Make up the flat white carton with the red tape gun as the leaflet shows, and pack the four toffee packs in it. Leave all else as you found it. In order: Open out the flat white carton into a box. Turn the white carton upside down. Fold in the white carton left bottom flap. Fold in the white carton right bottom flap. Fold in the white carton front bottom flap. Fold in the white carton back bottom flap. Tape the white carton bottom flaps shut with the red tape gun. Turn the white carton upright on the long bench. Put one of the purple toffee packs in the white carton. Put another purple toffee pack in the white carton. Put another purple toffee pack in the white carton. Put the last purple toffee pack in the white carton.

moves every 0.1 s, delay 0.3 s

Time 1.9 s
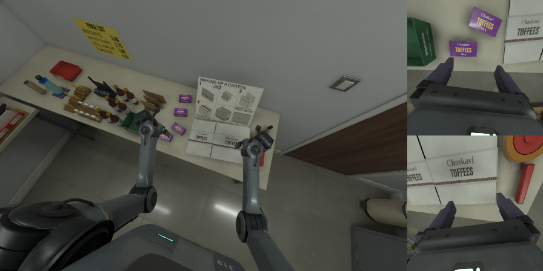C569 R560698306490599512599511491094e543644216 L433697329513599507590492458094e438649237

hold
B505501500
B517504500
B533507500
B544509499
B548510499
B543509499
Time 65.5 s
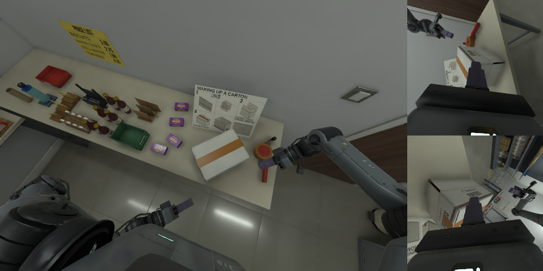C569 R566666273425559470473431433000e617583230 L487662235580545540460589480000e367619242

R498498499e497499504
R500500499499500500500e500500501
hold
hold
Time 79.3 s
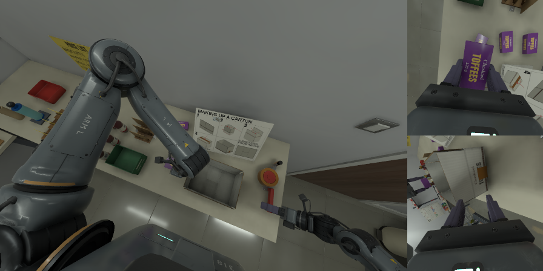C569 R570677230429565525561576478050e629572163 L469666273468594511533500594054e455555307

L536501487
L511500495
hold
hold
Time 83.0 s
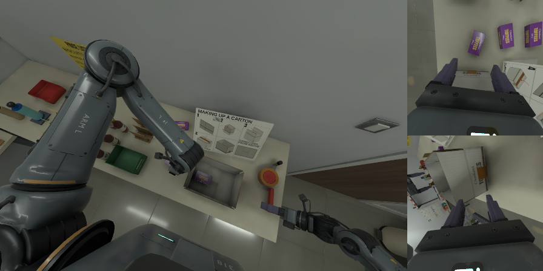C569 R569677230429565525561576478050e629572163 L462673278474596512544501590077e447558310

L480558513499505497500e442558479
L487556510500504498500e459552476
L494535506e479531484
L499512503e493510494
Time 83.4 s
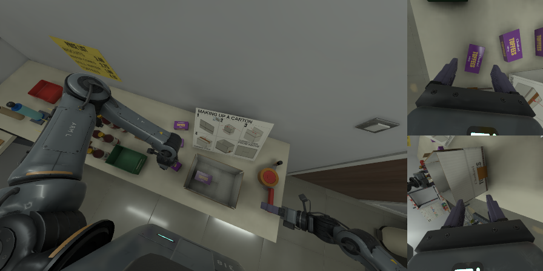C569 R569677230429565525561576478050e629572163 L448695285480597511552501585077e416579309

hold
hold
hold
hold
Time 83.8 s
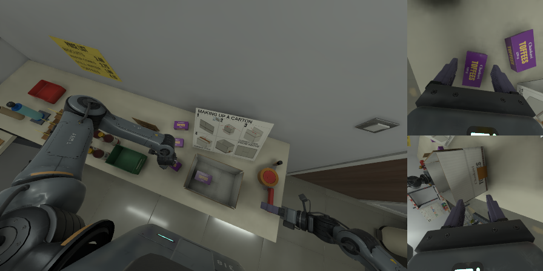C569 R570677230429565525561576478050e629572163 L445708287481597512555500584077e404593302

L502500500
hold
hold
hold
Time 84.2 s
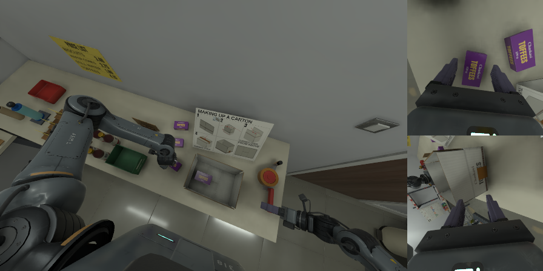C569 R569677230429565525561576478050e629572163 L445708287481597512554500584077e404593302

L502514500
L503528500500501500495
L502529499
L500523500500501500475
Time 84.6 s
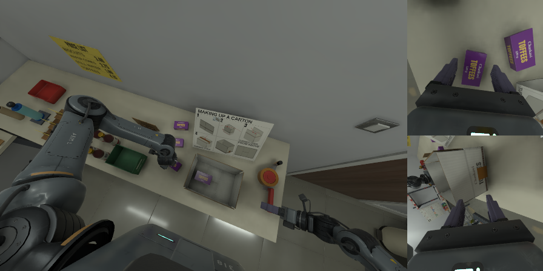C569 R569677230429565525561576478050e629572163 L446708287481597512554500584077e405593302

L500513500
Le497505497
L500500500
hold
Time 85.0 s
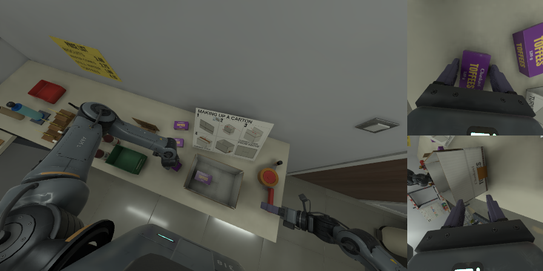C569 R570677230429565525561576478050e629572163 L446720287481597512556500583063e408600300

hold
L500500500500500500497
hold
L499500500
hold
L499500500
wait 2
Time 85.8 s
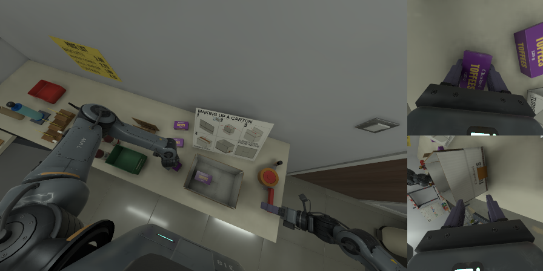C569 R570677230429565525561576478050e629572163 L446720287481597512556500583054e407601299

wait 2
L500481500
L501461499500499500500
L504449498500498500500e493475508
L508445494500498500500e500474510
L513443491500497500500e510472513
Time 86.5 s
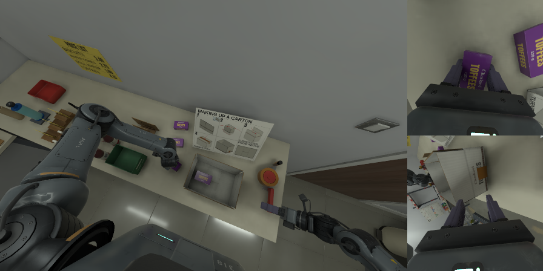C569 R570677230429565525561576478050e629572163 L446717287481597512556500583054e406599300

L517442489500496500500e527460519
L522445487500495500500e546448521
L528450485499494501500e559445516
L536459481499493501500e569449510
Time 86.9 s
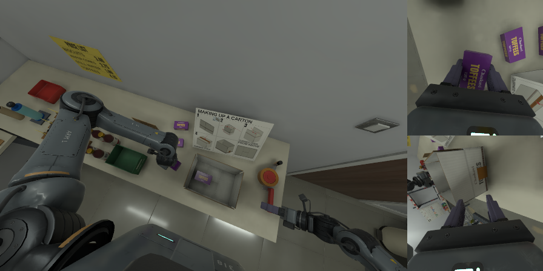C569 R569677230429565525561576478050e629572163 L449693284481598512553500585054e406588304

L543468479500494501500e574455500
L549478478500495501500e571467493
L554487478499496500500e564482487
L557495477499497500500e562488482
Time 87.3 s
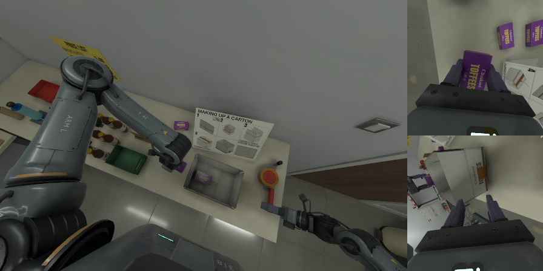C569 R569677230429565525561576478050e629572163 L462671278481598510545500589054e429565311

L558499477500497500500e560494478
L559501477500497500500e553505476
L559501476e546509476
L558501476500498499500e544508472
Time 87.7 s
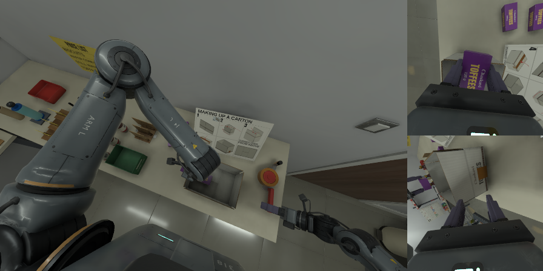C569 R569677230429565525561576478050e629572163 L485665269479597509539500592054e459555306

L555501479500498499500
L534501487
hold
hold
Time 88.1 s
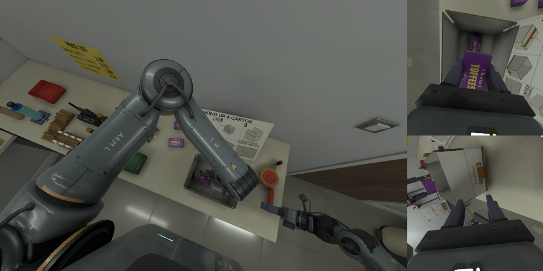C569 R569677230429565525561576478050e629572163 L511665258479597508536500593054e481558295

L499500501
L501504500
L500526500
L500549500
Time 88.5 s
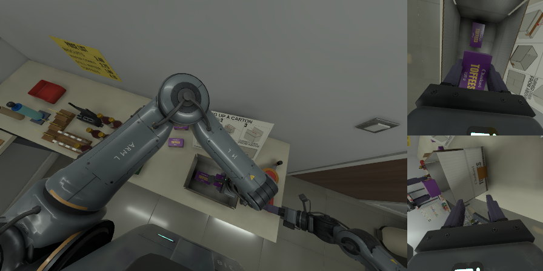C569 R569677230429565525561576478050e629572163 L519666255479597508535500594054e487559290

L500559500e503548494
L501560500e496560494
L500560500e490564492
L499559500e487562488
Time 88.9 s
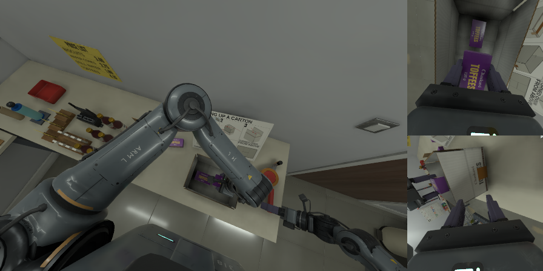C569 R569677230429565525561576478050e629572163 L520677255479597508535500594054e489567289

L499551501e488550486
L500540500e490538486
L501527500e491528489
L500517500500500500520e492520493
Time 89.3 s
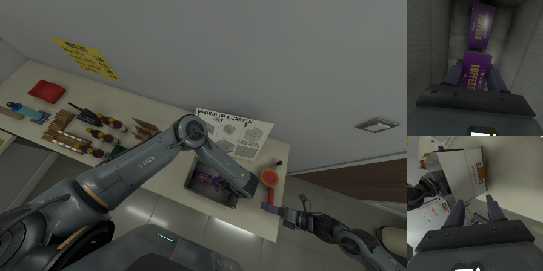C569 R569677230429565525561576478050e629572163 L520704255479597508535500594054e486594284

L500508501e495510497
L500503501
hold
hold
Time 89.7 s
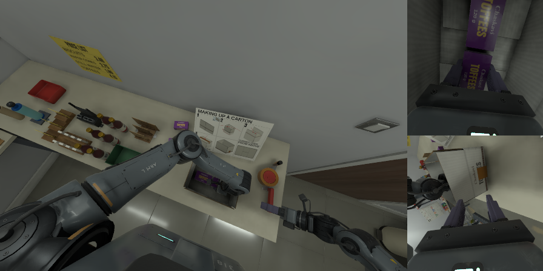C569 R569677230429565525561576478050e629572163 L519717255478597508535500594054e483608279

hold
hold
hold
L500472499
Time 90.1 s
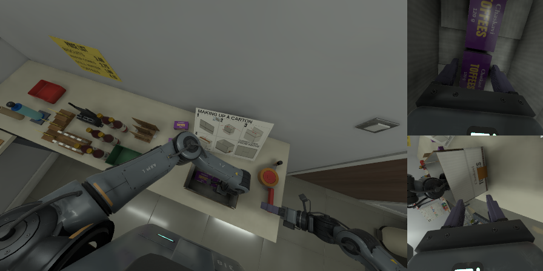C569 R570677230429565525561576478050e629572163 L519718255479597508535500594074e482608279

L501445500500500499503e501467523
L501435502e508449524
L498436501e511440520
L493438502e510434516
L487442505500499501503e503433514
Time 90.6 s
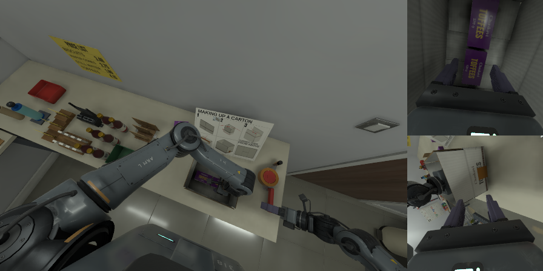C569 R570677230429565525561576478050e629572163 L520703255480598508535500594074e482602284

L476451510500499502503e492442515
L466462514500499502503e482449516
L455475518499498502500e470464520
L448486521500497502500e461477524
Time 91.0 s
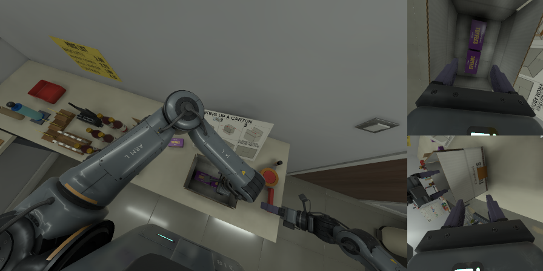C569 R570677230429565525561576478050e629572163 L516677257480598508535499594077e485574292

L444494524500496501500
L442499525500496502500
L442502526500496502500
L445506527500496502500
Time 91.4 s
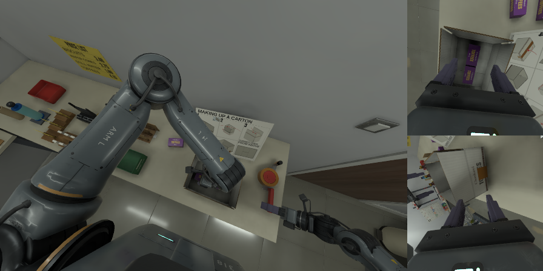C569 R570677230429565525561576478050e629572163 L496667265478597507531500595077e472558301

L449513530501495503500
L454519533501494503500
L462525537501493503500e454518505
L470530542501492503500e460527503
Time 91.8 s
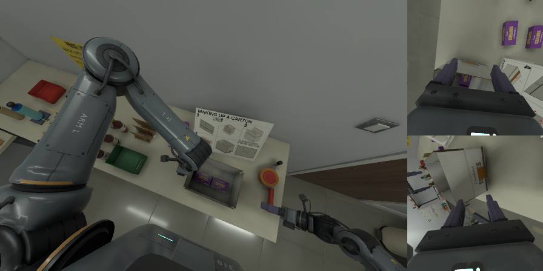C569 R569677230429565525561576478050e629572163 L471669277475597506525501597077e448556309

L479533545501492503500e471528499
L487534548501493502500e482529498
L494535549501495502500e491534497
L498537546501496502500e501537496
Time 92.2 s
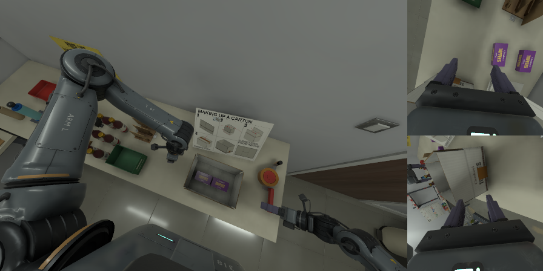C569 R569677230429565525561576478050e629572163 L455681293470595503514501599077e428564311

L501542538501496501500e507540494
L503543529
L502528515501499500500
L503509505
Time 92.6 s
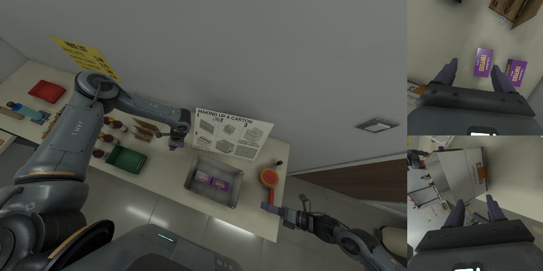C569 R569677230429565525561576478050e629572163 L451697314466594501506501600077e423578310

hold
hold
hold
hold
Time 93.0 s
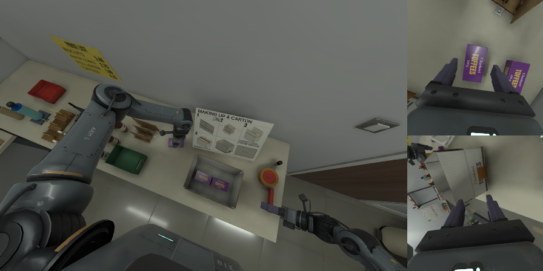C569 R570677230429565525561576478050e629572163 L451707320466594501504500600077e427588308

hold
L501500500
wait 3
L500514500e502515496
L500528501499500500495e504526492
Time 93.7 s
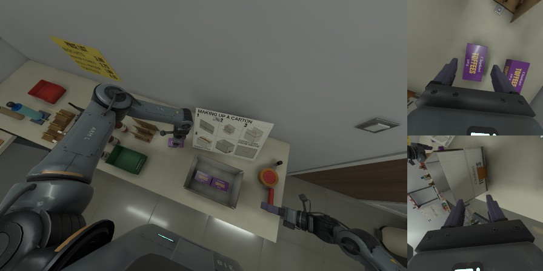C569 R570677230429565525561576478050e629572163 L452707320466594502504500600077e427588308

L500530499
L500523500500500500475
L500513501
hold
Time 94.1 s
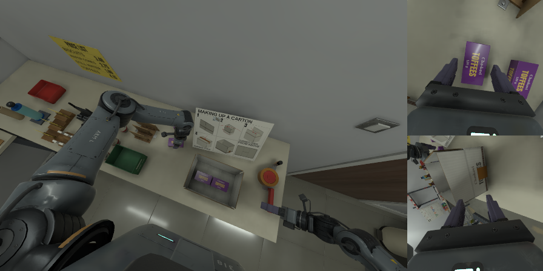C569 R570677230429565525561576478050e629572163 L452715320466594501504501600077e428593306

hold
hold
hold
L500500500501500500497
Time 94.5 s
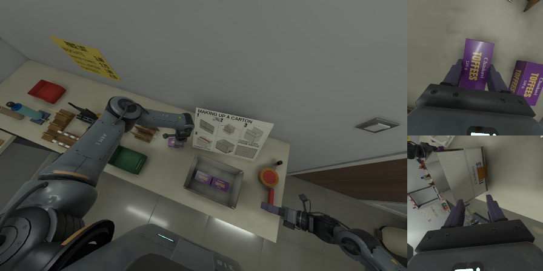C569 R570677230429565525561576478050e629572163 L452719320466594501504501600055e431598305

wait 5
L499500500
hold
hold
hold
L500481498500501500500
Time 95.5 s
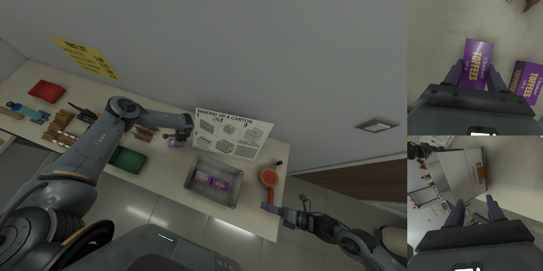C569 R570677230429565525561576478050e629572163 L452719320466594501504500600054e430598305

L500461493
L499450486500501500500
L500449476499502500500e480469507
L500451465500504500500e484472505
L502452458500505500500e496467506
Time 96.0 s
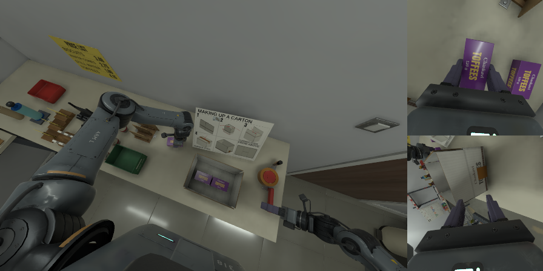C569 R570677230429565525561576478050e629572163 L452711318466594502505500600054e426592307

L505455453499505500500e512458508
L510456454499505501500e529456507
Re500499499 L519459455500506501500e540463504
L527463456500508501500e552465500
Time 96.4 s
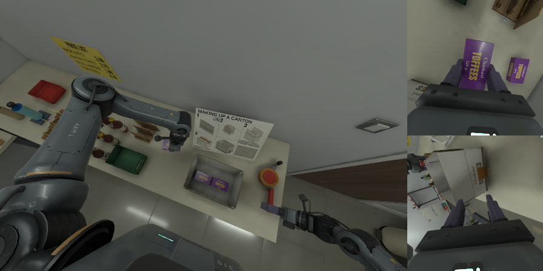C569 R569677230429565525561576478050e629572164 L452690304467594504510500599054e419579309

L537471460499508501500e564467494
L546478464499507501500e573470485
L554487466499507500500e573480478
L557495469499506500500e568489472
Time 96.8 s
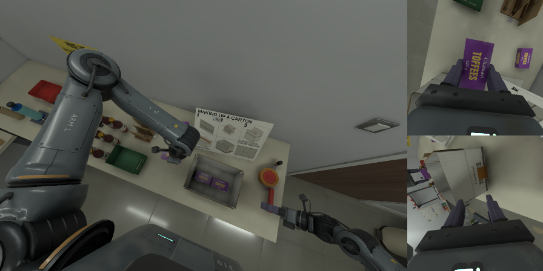C569 R569677230429565525561576478050e629572163 L460671285467594507520499598054e435562311

L559499471500506500500e564493467
L557501474500505500500e553500469
L536501483e529503482
hold
